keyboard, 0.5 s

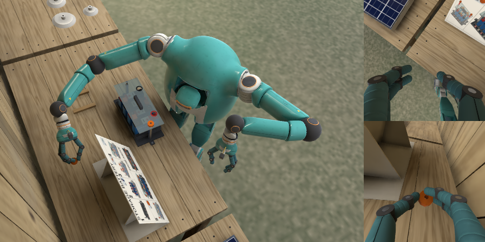R -328 1399 636, 32 61 -72, -82 -21 -54, 16, tips 0 -17 145, 12 7 142, -12 24 147. L 308 1273 585, -7 95 -31, -88 9 46, 49, tips 0 34 145, 12 -33 146, -12 -32 146. Base. Camera 1493, 10 84 53, 99 -11 0

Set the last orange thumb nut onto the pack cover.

R> d54 r52 w101 q9 x15 L> a34 f3 w21 i6 q33 j8 x1
